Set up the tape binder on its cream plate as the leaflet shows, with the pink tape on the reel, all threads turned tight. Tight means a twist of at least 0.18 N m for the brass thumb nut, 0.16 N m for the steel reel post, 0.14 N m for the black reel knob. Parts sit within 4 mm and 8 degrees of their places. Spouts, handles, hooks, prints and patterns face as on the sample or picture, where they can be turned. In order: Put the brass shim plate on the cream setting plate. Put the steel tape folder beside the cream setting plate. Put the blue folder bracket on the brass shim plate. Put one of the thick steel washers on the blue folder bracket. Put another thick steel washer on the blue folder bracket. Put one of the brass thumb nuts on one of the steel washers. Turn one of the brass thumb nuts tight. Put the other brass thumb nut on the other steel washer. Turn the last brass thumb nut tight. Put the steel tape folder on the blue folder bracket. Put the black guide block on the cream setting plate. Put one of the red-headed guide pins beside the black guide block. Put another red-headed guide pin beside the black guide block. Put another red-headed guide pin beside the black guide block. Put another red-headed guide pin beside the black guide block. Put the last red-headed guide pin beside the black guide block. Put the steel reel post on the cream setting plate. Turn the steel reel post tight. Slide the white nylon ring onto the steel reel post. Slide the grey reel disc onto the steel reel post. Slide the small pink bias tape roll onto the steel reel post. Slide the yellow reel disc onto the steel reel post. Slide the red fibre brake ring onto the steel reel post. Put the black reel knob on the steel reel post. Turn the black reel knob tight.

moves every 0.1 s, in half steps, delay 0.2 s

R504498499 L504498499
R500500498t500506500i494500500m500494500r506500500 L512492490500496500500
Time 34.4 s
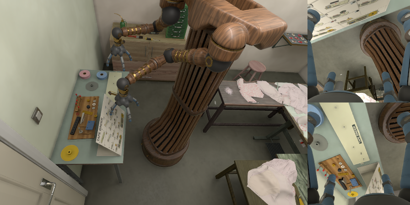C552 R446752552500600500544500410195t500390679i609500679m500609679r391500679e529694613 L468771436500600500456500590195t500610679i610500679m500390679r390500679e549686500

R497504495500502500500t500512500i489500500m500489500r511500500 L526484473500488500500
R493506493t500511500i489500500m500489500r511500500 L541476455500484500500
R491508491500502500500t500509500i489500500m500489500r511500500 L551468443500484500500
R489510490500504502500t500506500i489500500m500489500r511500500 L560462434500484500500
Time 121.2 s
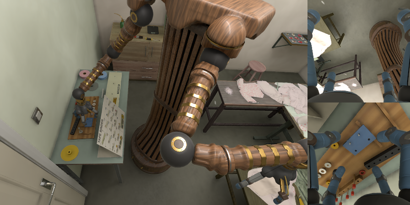C552 R388809438500600496400500494109t500435679i564500679m500564678r435500679e442704524 L631684296500600500409500459195t500610679i610500679m500390679r390500679e529625301

R503560499
R500552500e493506472
R502540501499498502500e492502476
R501526503e497504483
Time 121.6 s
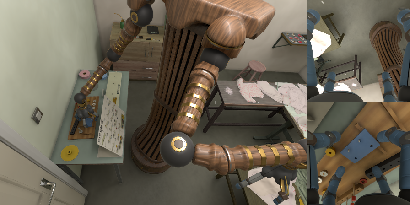C552 R388821438500600497400500494109t500435679i564500679m500564678r435500679e442706518 L631684296500600500409500459195t500610679i610500679m500390679r390500679e529625301

R501514503
R501504503
hold
hold
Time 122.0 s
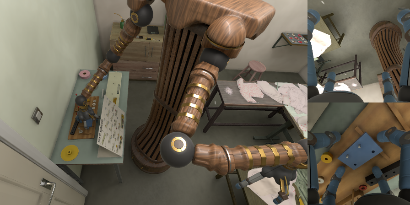C552 R388826437500600496400500493109t500435679i564500679m500564678r435500679e442707515 L631684296500600500409500459195t500610679i610500679m500390679r390500679e529625301

Rt500503500i497500500m500498500r503500500
Rt500505500i495500500m500495500r505500500
Rt500505500
Rt500505500i495500500m500495500r505500500
Rt500505500i495500500m500496500r505500500
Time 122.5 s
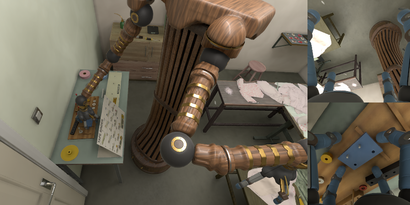C552 R388826437500600496400499493104t500439679i561500679m500562679r438500679e442707515 L631684296500600500409500459195t500610679i610500679m500390679r390500679e529625301

Rt500505500i495500500m500495500r505500500
Rt500506500i495500500r505500500
Rt500506500i495500500m500496500r505500500
Rt500506500i500499500m500496500r501500500
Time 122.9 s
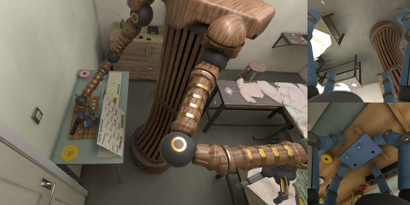C552 R388826437500600496400499493092t500445679i556500679m500557679r444500679e442707515 L631684296500600500409500459195t500610679i610500679m500390679r390500679e529625301

Rt500506500i501500500m500496500
Rt500506500m500496501
Rt500506500m500496501
Rt500506500m500495500
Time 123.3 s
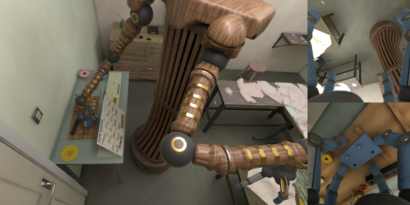C552 R388826438500600496400499493080t500452679i556500679m500552679r445500679e442707515 L631684296500600500409500459195t500610679i610500679m500390679r390500679e529625301

Rt500505500m500494500
Rt500505500m500494500
Rt500505500m500494500
Rt500505500m500494500
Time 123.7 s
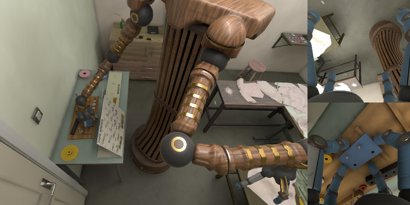C552 R388826437500600496400499493068t500459679i556500679m500547679r445500679e442707515 L631684296500600500409500459195t500610679i610500679m500390679r390500679e529625301

Rt500505500m500494500
Rt500501500m500494500
Rm500494500
Rt500502499i498500499m500498499r502500499
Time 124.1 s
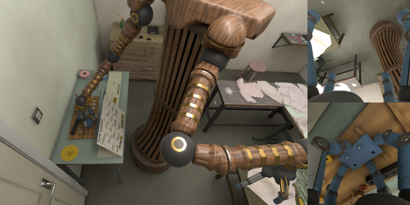C552 R388826437500600496400499493057t500464679i556500679m500541679r445500679e442707515 L631684296500600500409500459195t500610679i610500679m500390679r390500679e529625301

Rt500509497i490500498m500491496r510500498
Rt500515494i481500495m500484492r519500495
Rt500517493i477500494m500479491r522500494
Rt500512495i482499496m500484494r514500497
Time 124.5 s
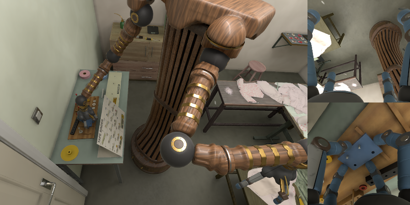C552 R388826437500600497400499493052t500466679i555500678m500537679r447500678e442707515 L631684296500600500409500459195t500610679i610500679m500390679r390500679e529625301

Rt500503499i487500497m500491497r511501497
Rt500504498i486500496m500490496r513501496
Rt500505498i485500496m500489495r514501496
Rt500506497i484500495m500487494r515501495
Ri482500495m500486494r516501495
Rt500507496i481500494m500485493r518501494
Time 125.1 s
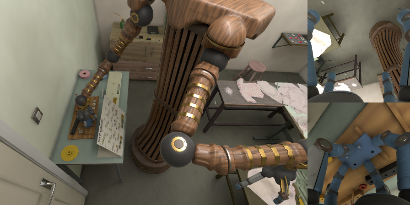C552 R388826437500600497400499493040t500473676i552500678m500532677r450499678e442707515 L631684296500600500409500459195t500610679i610500679m500390679r390500679e529625301

hold
R501500503t500509496i480500494m500483493r520501494
R501498503
R501494503
R501490503
R502490501
R502488501
R501488503
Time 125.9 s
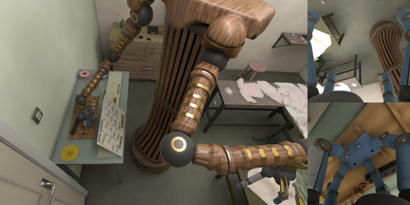C552 R388825438500600496400499493040t500472677i549500677m500532677r450499678e442706516 L631684296500600500409500459195t500610679i610500679m500390679r390500679e529625301

R501490503
R502492501
hold
R501498503
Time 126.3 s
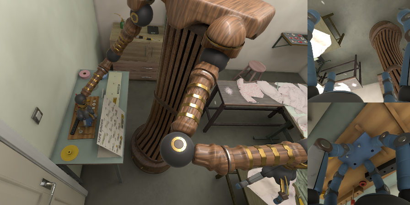C552 R388822438500600496400499493040t500472677i549500677m500532677r450499678e442706517 L631684296500600500409500459195t500610679i610500679m500390679r390500679e529625301

hold
R501498503500498500500
R503490504500490500500
R502480505500480500500
R499472511500468500500
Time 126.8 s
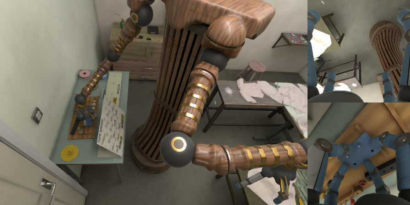C552 R388822438500600496400499492040t500472677i549500677m500532677r450499678e442706517 L631684296500600500409500459195t500610679i610500679m500390679r390500679e529625301

R499466515501458498500
R499464526501456498500
R496464536500456500500e466462537
R496470545500456500500e467458540
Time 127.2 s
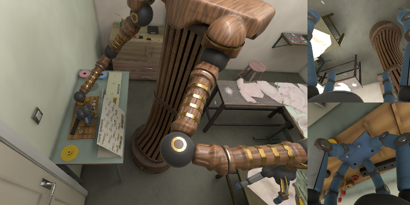C552 R388817439500600497405499469040t500472677i549499677m500532677r450499678e438702522 L631684296500600500409500459195t500610679i610500679m500390679r390500679e529625301

R496478549500456500500e471460537
R495484551500456500500
R494488553501456498500e490476531
R494492553501456498500e504488529
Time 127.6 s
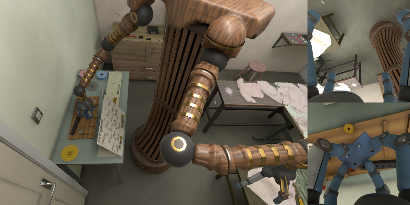C552 R387811448501600497421499439040t500472677i549499677m500532677r450499678e432693532 L631684296500600500409500459195t500610679i610500679m500390679r390500679e529625301

R496496554500456500500
R498498555502456501500e496478527
R498498555502458501500e508488524
R502498552500458500500e507486526
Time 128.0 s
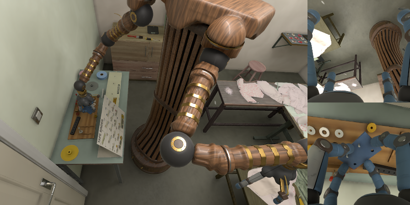C552 R385809462501600498450499413040t500472677i549499677m500532677r450499678e431688540 L631684296500600500409500459195t500610679i610500679m500390679r390500679e529625301

R503498553500456500500e510486529
R510500554500456500500e517492528
R518500551500456500500e510482529
R521498548501456503500e508478530
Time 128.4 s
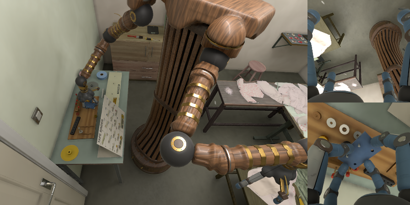C552 R385809472501600499477499403040t500472677i549499677m500532677r450499678e433685547 L631684296500600500409500459195t500610679i610500679m500390679r390500679e529625301

R527500546502456501500e525492530
R533500543500456500500e543508530
R537498538500456500500e541502531
R544498533500456500500e540500528
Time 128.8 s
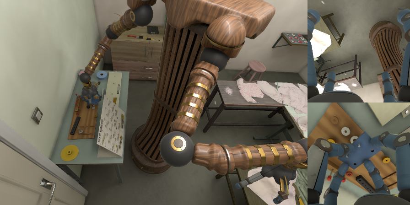C552 R389810482501600500512500401040t500472677i549499677m500532677r450499678e438682555 L631684296500600500409500459195t500610679i610500679m500390679r390500679e529625301

R546500529500456500500e534496526
R549502524500458500500e536498522
R549500519500458500500e532496522
R552500516500456500500e536498522
